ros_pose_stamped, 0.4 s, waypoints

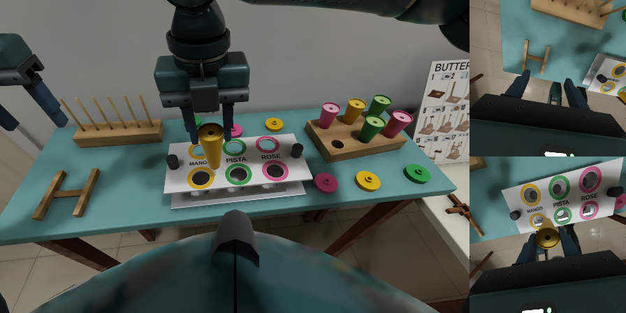R 354 40 181, 0 0 -100, 13 -99 0, 43. L 369 329 197, 0 1 -100, 12 -99 -1, 68. Base. Head 0 50. Camera 106 0 418, 64 0 -77, 0 -100 0
right_pose: {position: {x: 0.3536, y: 0.0399, z: 0.1812}, orientation: {x: 0.998, y: 0.064, z: -0.002, w: 0.001}}
right_gripper: {position: 0.0430}
left_pose: {position: {x: 0.3689, y: 0.3289, z: 0.1974}, orientation: {x: -0.998, y: -0.058, z: -0.001, w: 0.003}}
left_gripper: {position: 0.0680}
base: {forward: 0.0000, left: 0.0000, turn_left: 0.000}
head: {pan: 0.002, tilt: 0.873}

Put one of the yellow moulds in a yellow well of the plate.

right_pose: {position: {x: 0.3434, y: 0.0685, z: 0.1628}, orientation: {x: 0.998, y: 0.062, z: -0.001, w: 0.001}}
right_gripper: {position: 0.0382}
left_pose: {position: {x: 0.3689, y: 0.3287, z: 0.1972}, orientation: {x: -0.998, y: -0.059, z: -0.001, w: 0.003}}
base: {forward: 0.0000, left: 0.0001, turn_left: 0.000}
